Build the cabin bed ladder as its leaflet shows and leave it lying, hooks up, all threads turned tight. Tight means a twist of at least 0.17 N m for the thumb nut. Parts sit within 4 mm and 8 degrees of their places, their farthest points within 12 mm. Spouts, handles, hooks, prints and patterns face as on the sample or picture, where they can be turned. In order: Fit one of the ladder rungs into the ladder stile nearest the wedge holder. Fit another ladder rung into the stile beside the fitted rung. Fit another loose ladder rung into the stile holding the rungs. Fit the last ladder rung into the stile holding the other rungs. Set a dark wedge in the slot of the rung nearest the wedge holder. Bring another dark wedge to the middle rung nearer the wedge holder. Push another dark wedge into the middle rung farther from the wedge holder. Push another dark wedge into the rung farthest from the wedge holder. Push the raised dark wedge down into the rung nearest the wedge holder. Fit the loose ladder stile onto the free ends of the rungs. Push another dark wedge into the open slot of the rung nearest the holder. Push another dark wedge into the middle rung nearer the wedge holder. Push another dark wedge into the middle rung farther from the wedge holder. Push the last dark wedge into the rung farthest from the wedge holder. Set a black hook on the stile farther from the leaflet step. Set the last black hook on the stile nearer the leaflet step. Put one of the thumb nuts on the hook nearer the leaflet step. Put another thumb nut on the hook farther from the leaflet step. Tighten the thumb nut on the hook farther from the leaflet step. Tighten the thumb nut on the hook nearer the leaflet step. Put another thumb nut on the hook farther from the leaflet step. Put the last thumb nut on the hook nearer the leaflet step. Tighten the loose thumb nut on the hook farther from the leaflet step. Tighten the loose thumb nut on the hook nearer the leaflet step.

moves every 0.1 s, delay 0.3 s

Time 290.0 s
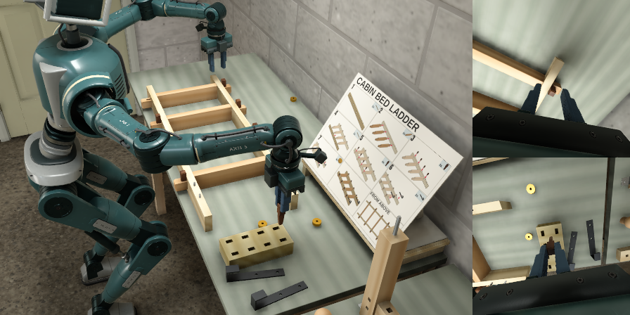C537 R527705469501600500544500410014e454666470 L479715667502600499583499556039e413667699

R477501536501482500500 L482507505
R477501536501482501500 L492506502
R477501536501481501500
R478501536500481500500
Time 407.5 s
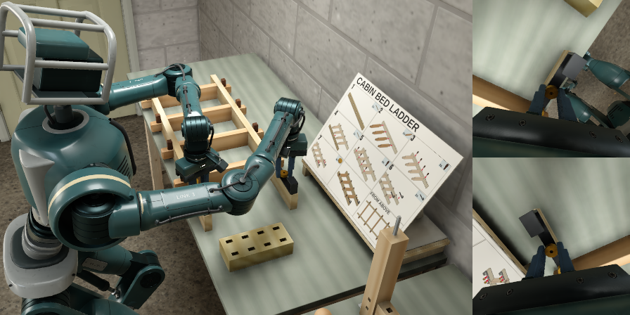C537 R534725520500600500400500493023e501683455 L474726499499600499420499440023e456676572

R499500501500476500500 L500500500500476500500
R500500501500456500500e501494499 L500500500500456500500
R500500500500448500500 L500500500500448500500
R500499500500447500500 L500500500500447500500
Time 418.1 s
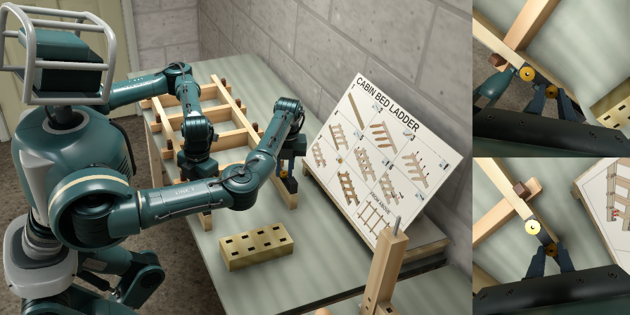C537 R534725521500600500599500487024e502679454 L474725499500600499567500426024e456675572

R498501499500554501500 L501501500500553500500
R498501500500551501500 L501501500500551500500
R498501500500538501500 L501501500500538500500
R498501500500524501500 L501501500499524500500
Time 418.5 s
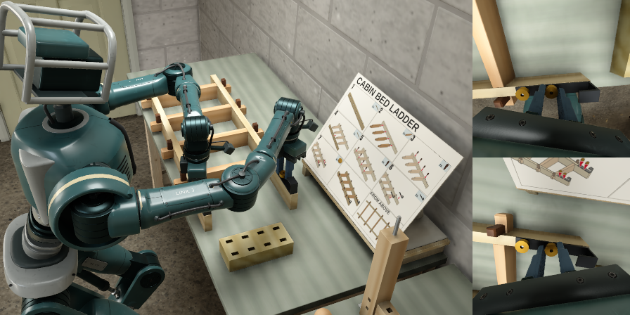C537 R534725521500600501558500418024e501680454 L474725499500600499492499400024e456675572

R499501500500518501500e500498499 L501501500499518500500
R499501500500515500500 L501501500500516500500
R500501500500509500500 L501501500500510500500
hold
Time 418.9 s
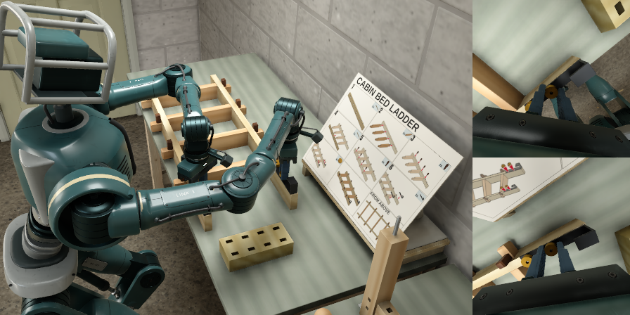C537 R534725521500600500502500400023e501681454 L474725499500600499439499421024e456676572

hold
R500501500499506500500
R500501500499511500500 L501501500500501500500
R500501500500512500500
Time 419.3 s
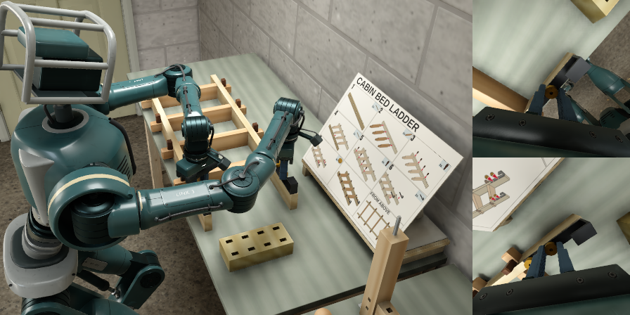C537 R534725521500600501488501401022e501681454 L474725499499600499428499431024e456677572

R500501500500511500500
R500500500500508500500
hold
hold
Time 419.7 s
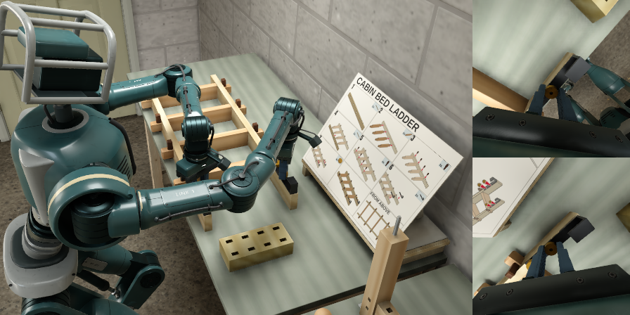C537 R534725521500600500476500403022e501681454 L474725499499600499428499431024e456677572

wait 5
R501504500 L500502500
R503507500 L499503500
R504511501 L498505499
R504514501500500500500 L497506499
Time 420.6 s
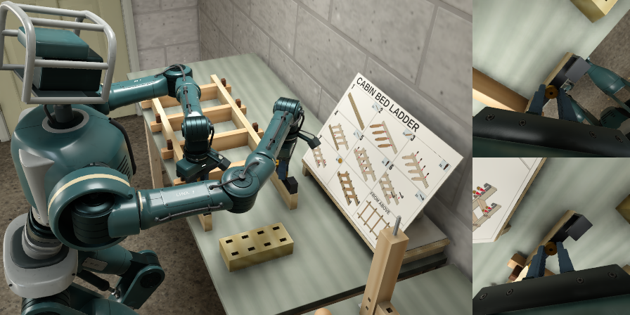C537 R534725521500600500470500405022e501681454 L474725499499600499427499431024e456677572

R504515501
R504514501
R503511500 L498505499
R502507500 L499503500
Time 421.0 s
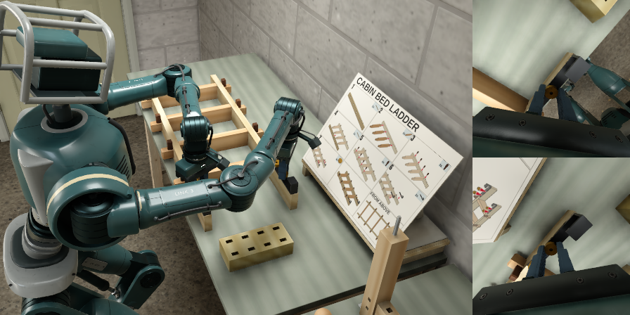C537 R534725521500600500470500405022e501681455 L474726499501600499427500431024e456677572

R501504500 L500502500
R500501500 L501501501
R500500500
hold
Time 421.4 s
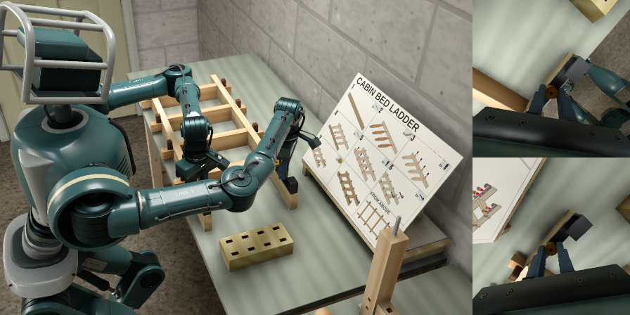C537 R534725521500600500470500405022e501681455 L474726499500600499427500431024e456677572

L501500501500500500500
hold
hold
R500500500500500500518 L501500500500500500516
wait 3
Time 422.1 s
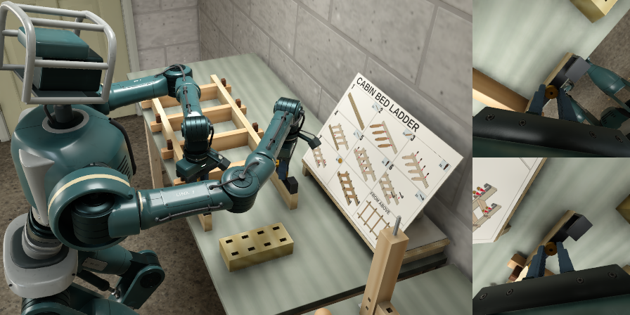C537 R534725521500600500470500405022e501681455 L474725499500600499427499432024e456677572

hold
hold
hold
hold
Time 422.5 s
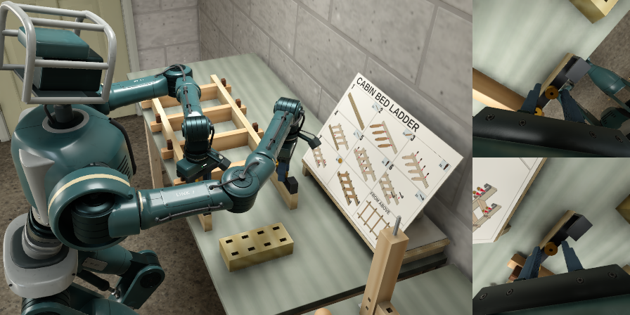C537 R534725521500600500470500405040e501681455 L474725499500600499427499432040e456677572

R500491500 L500492501
R500481500 L500482501
R500471500 L500471500e500482499
R500463500 L500463500e500477497
R500460500 L500459500500499500500e499477498
R500462500 L500462500e499480497
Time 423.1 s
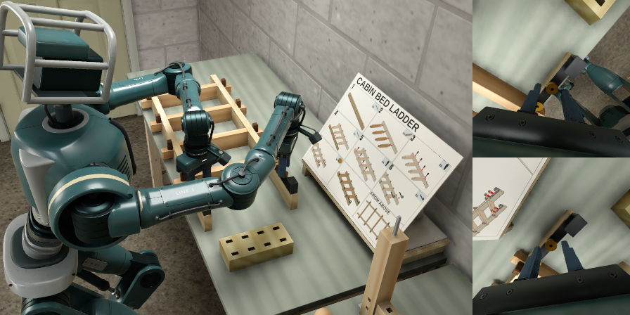C537 R534719521500600500470500405040e501679455 L474720499500600499427499432040e456675572

R501471500 L500471500e499484497
R500481500 L501481500e497483500
R500491500 L501491500e498488499
L500498500e499496500
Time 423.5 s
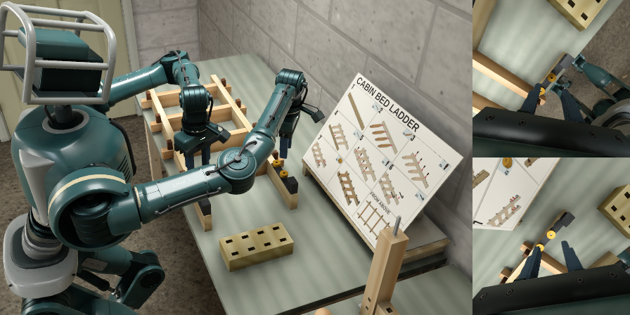C537 R534702521500600500470500405040e500670457 L474703499500600499428499431040e456665571

hold
L500500500
hold
hold
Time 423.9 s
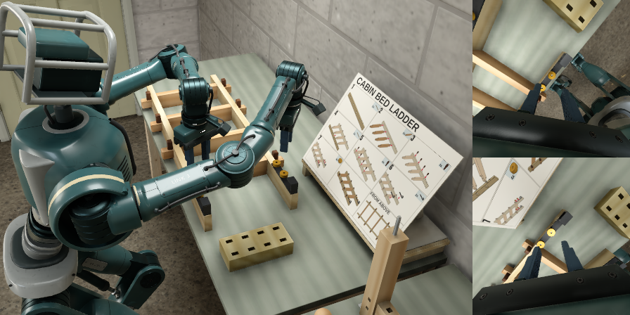C537 R534699521500600500470500405040e499667459 L474700499500600499428499431040e455660571

hold
hold
hold
hold
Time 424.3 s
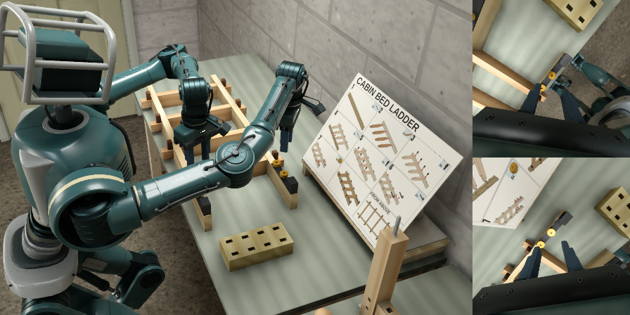C537 R534699521500600500470500405040e499667459 L474700499500600499428499431040e455660571

hold
hold
hold
hold
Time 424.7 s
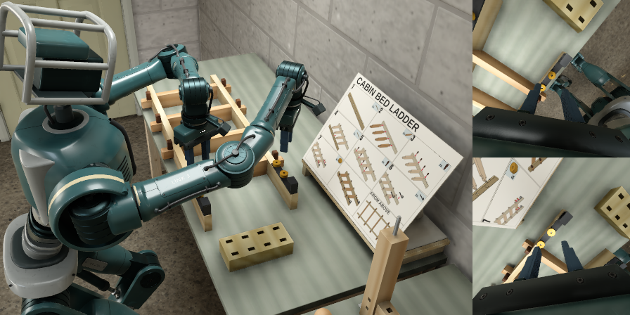C537 R534699521500600500470500405040e499667459 L474700499500600499428499431040e455660571

done
